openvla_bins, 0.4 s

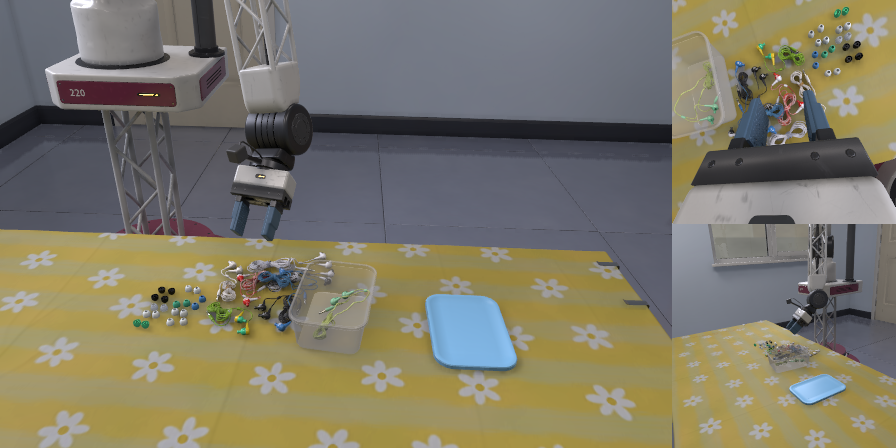R -141 9 912, -21 94 -26, -96 -15 23, 45. Camera 558, 2 -87 -49

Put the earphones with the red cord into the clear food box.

121 175 130 128 128 128 73
